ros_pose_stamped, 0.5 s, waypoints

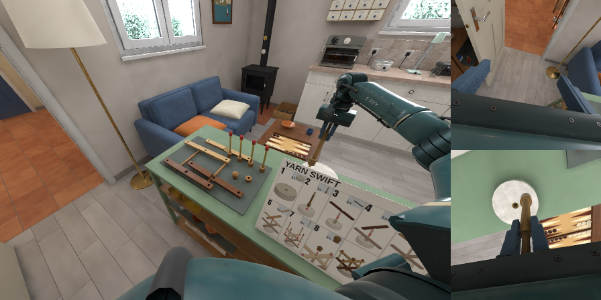R 491 -552 268, -1 0 -100, 82 57 -1, 17. L 280 443 555, 64 59 -50, 68 -73 0, 110. Base. Head -16 40. Camera 111 -23 623, 74 -21 -64, -27 -96 0
right_pose: {position: {x: 0.4907, y: -0.5520, z: 0.2683}, orientation: {x: -0.462, y: -0.887, z: 0.006, w: 0.005}}
right_gripper: {position: 0.0169}
left_pose: {position: {x: 0.2800, y: 0.4433, z: 0.5552}, orientation: {x: -0.805, y: -0.316, z: -0.467, w: 0.184}}
left_gripper: {position: 0.1100}
base: {forward: 0.0000, left: 0.0000, turn_left: 0.000}
head: {pan: -0.272, tilt: 0.699}

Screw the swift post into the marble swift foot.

right_pose: {position: {x: 0.4680, y: -0.6060, z: 0.2440}, orientation: {x: -0.413, y: -0.911, z: 0.009, w: 0.004}}
right_gripper: {position: 0.0000}
left_pose: {position: {x: 0.2802, y: 0.4433, z: 0.5551}, orientation: {x: -0.805, y: -0.316, z: -0.466, w: 0.184}}
head: {pan: -0.270, tilt: 0.697}
